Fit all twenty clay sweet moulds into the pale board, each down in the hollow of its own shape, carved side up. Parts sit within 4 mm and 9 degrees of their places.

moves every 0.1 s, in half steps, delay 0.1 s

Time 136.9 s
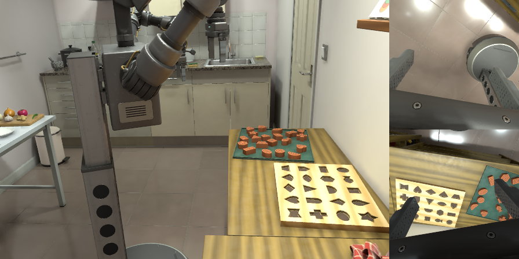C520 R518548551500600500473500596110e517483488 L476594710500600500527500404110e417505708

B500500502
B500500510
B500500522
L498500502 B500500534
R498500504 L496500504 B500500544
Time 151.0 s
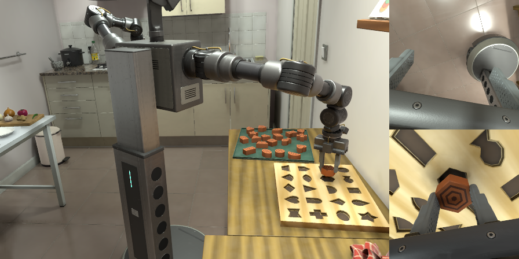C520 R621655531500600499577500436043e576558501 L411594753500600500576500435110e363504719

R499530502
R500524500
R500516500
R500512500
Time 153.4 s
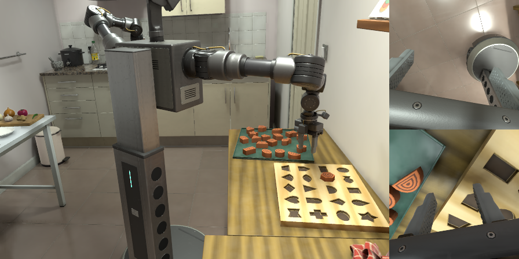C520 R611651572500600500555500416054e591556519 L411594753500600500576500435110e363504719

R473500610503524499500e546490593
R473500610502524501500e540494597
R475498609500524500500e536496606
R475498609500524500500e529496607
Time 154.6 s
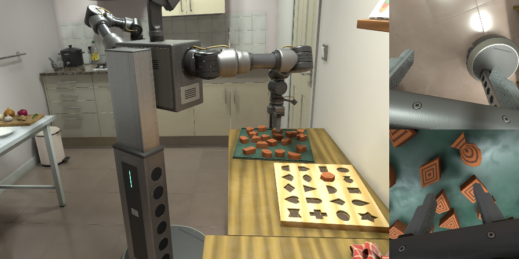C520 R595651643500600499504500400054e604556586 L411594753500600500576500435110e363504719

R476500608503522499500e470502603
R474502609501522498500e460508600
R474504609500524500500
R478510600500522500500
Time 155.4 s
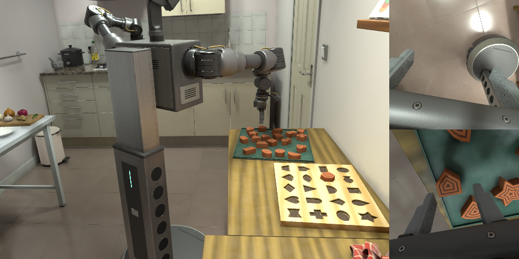C520 R585655683500600500473500404054e587561626 L411594753500600500576500435110e363504719

R499512506501502498500
hold
hold
R501500498
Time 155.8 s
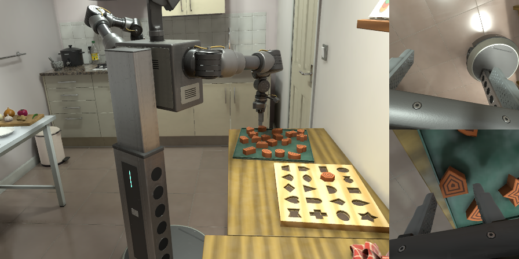C520 R585657684500600500472500404054e584564629 L411594753500600500576500435110e363504719

hold
hold
hold
R501500498
hold
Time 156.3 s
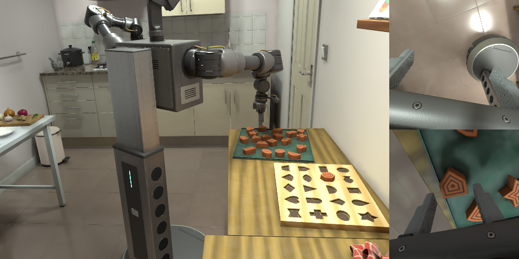C520 R585657684500600500472500404054e584564629 L411594753500600500576500435110e363504719

hold
R500500500
R500502500
R500514500
R502528501
R502532501
R500526500
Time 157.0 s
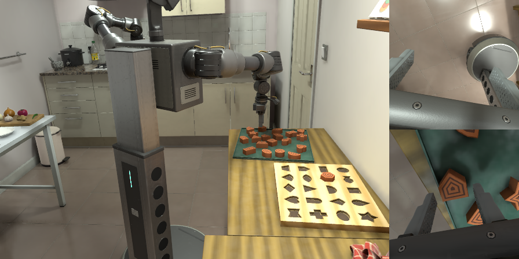C520 R585661684500600500472500404054e584566629 L411594753500600500576500435110e363504719

R500516500
R500508500
R500502500
hold
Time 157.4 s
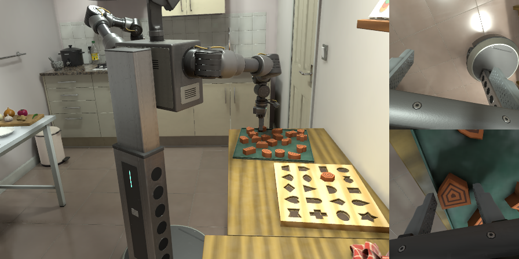C520 R586665684500600500472500404054e583569630 L411594753500600500576500435110e363504719

R500500500500500500479
hold
hold
hold
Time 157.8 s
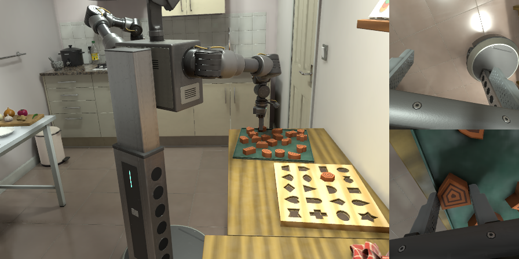C520 R585665684500600500472500404040e583569630 L411594753500600500576500435110e363504719

hold
hold
R500500500500500500490
hold
R497498501
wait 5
R500486500
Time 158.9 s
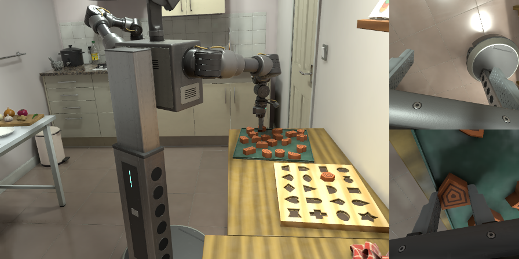C520 R585665685500600500472500404039e583569630 L411594753500600500576500435110e363504719

R500470500
R500456500
R500452496
R504456482
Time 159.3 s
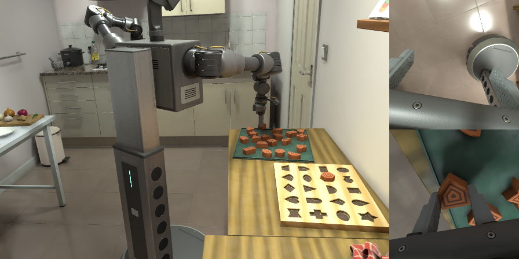C520 R585659685500600500472500404039e584565629 L411594753500600500576500435110e363504719

R506466466e528470466
R510478443499498502500e536464448
R512486420e545468433
R513492403500498500500e550482413
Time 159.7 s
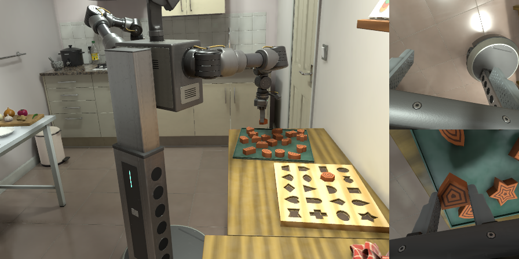C520 R586652678501600500472500404039e590558622 L411594753500600500576500435110e363504719

R515494393500498500500e548490401
R516500389499496502500e543494399 Le498498499
R516500389e536492400
R516500391500498500500
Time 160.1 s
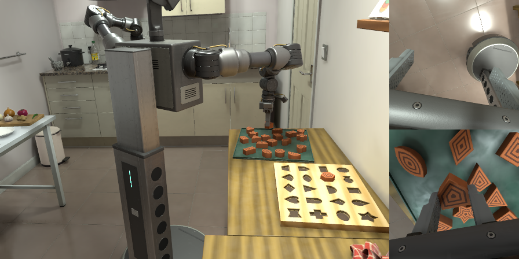C520 R590651656500600500474500403039e600555602 L411594753500600500576500435110e363504719

R516498391500498500500
R516500389500496500500
R516500389
R516500391497498501500
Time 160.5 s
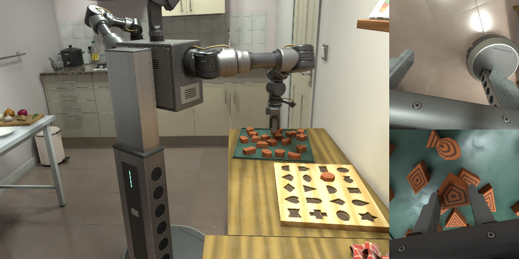C520 R593651632500600501476501403039e605555579 L411594753500600500576500435110e363504719

R515500393497498501500
R514500390500496500500
R514500390
R516500391500498500500
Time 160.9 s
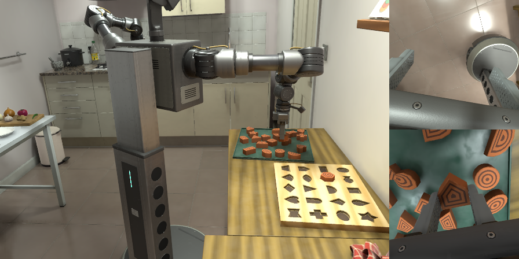C520 R596651608500600500478500402039e604555554 L411594753500600500576500435110e363504719

R516500391
R516498391498498499500
R516498391498496499500
R517502394500496500500
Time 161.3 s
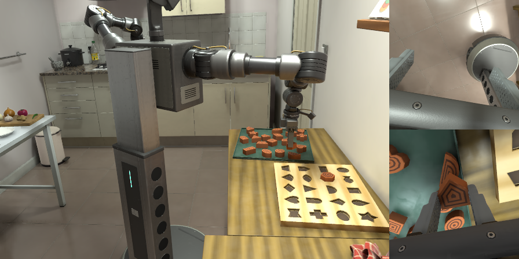C520 R600651585500600500480500402039e597556530 L411594753500600500576500435110e363504719

R517504394
R514508405500498500500
R510512423
R507516450498498499500
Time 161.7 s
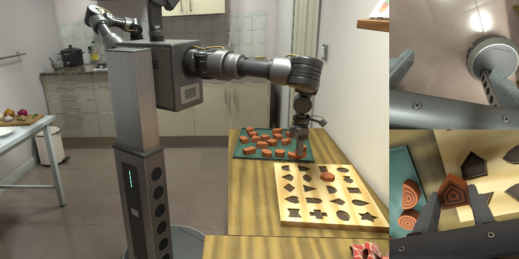C520 R603652562500600501482501402039e585557511 L411594753500600500576500435110e363504719

R504518471
R503512488
hold
hold
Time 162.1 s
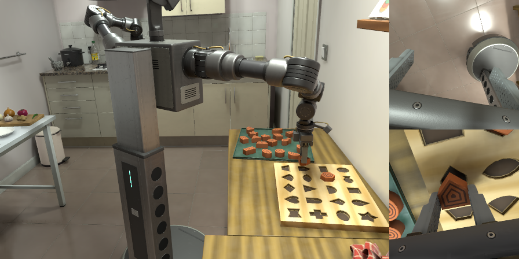C520 R604655555500600500483500401039e581557507 L411594753500600500576500435110e363504719

hold
R499498502
R499500502
R500514500
R500528500
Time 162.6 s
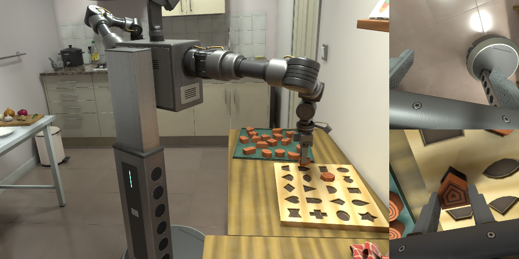C520 R604655555500600500483500401039e581557507 L411594753500600500576500435110e363504719

R501530498
R499524497
R498518499
R498512499
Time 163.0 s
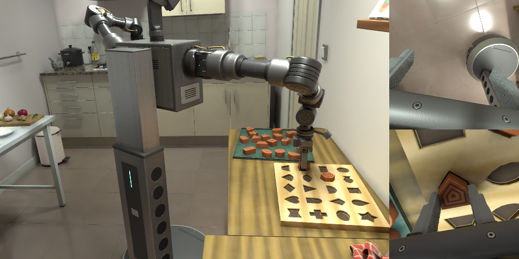C520 R604661555500600500483500401039e583557509 L411594753500600500576500435110e363504719

R500506500
hold
hold
hold
R500500500500500500511
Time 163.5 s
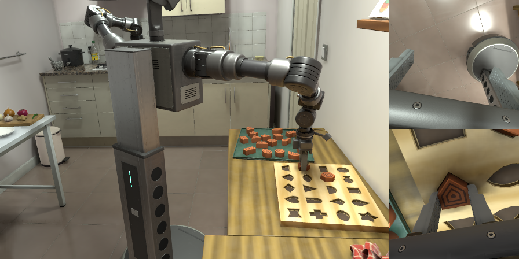C520 R604663555500600500483500401039e584557510 L411594753500600500576500435110e363504719

hold
hold
hold
R500488500
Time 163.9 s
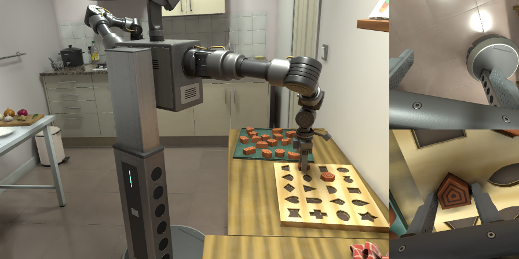C520 R604663555500600500483500401050e584557510 L411594753500600500576500435110e363504719

R500468500
R497454507
R493456521
R486464542
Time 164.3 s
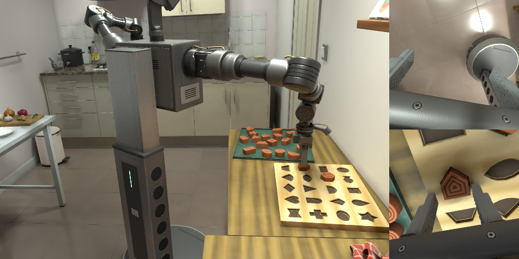C520 R604656556500600500483500401050e582557508 L411594753500600500576500435110e363504719

R481476564
R474486578
R469492589
R465496594e553496583 Le500502500
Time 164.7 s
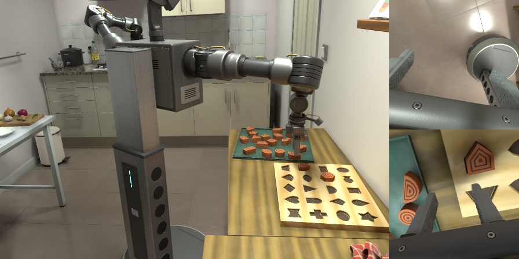C520 R599651570501600500483500401050e588557514 L411594753500600500576500435110e363504719

R464498596e553492593
R466498596
R463500593
R460500594
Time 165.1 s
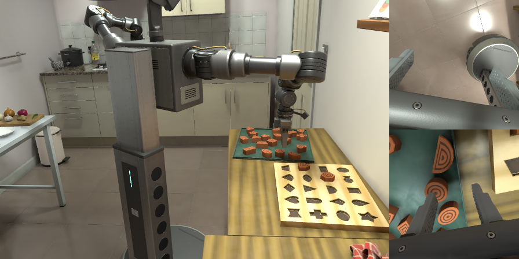C520 R591651590501600499483500401050e598556534 L411594753500600500576500435110e363504719

R459500593
R457502592
R458504595e515502614
R461510583e507504604
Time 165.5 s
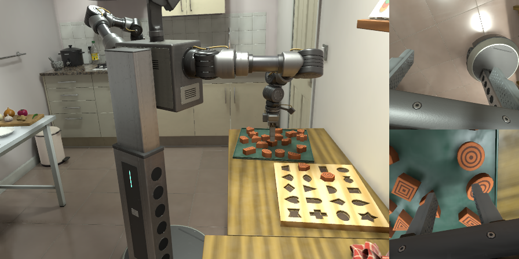C520 R582651611500600500483500401050e605557558 L411594753500600500576500435110e363504719

R467516570e500510588
R475522552502498501500e495516566
R484528532e494520543
R492526514e497514521
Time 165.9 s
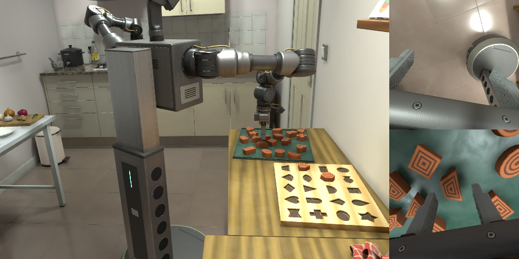C520 R576655625500600500484500401050e605559578 L411594753500600500576500435110e363504719

Re499506506
hold
R500498500
hold
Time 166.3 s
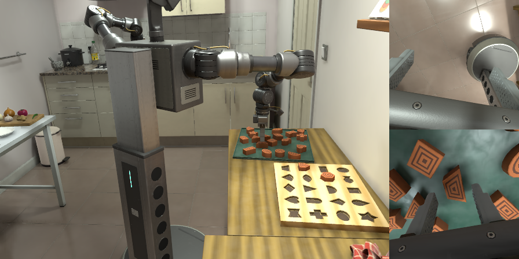C520 R575658626500600500484500401050e605560581 L411594753500600500576500435110e363505719

R500508500
R500522500
R500530500
R500530500
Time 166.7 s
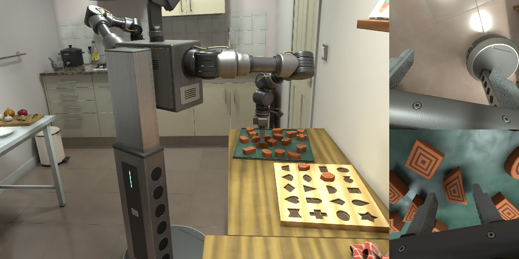C520 R575660626500600500484500401050e605562581 L411594753500600500576500435110e363504719

R500522500
R500512500
R500504500
hold
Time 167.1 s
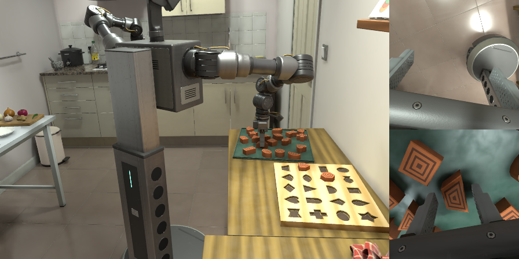C520 R575665626500600500484500401050e604565581 L411594753500600500576500435110e363504719

hold
R500500500500500500470
hold
hold
hold
